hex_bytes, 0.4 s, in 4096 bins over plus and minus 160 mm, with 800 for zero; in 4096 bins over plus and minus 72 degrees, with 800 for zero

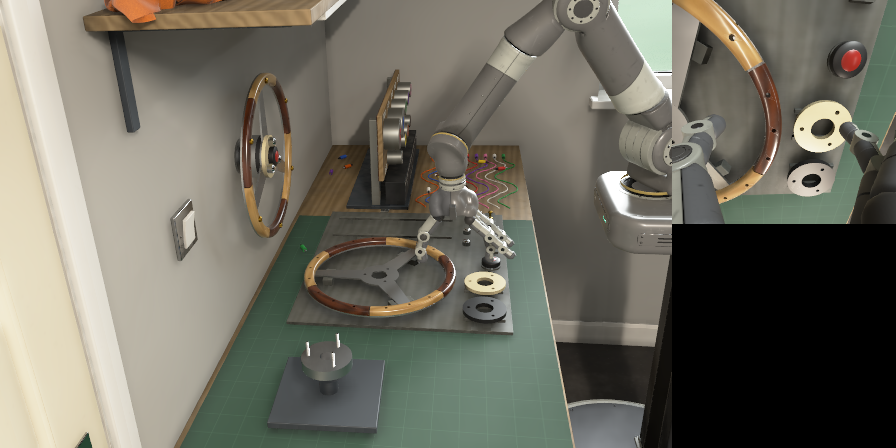R 243 799 1484, 6 100 -2, 98 -6 -17, 136, tips 0 -81 176, 30 125 157, 0 78 178, -30 125 157. Base. Camera 879, -2 43 90, 100 6 0

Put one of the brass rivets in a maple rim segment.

AA899181A8288057D948680086E806800800800800743801800800800800800800
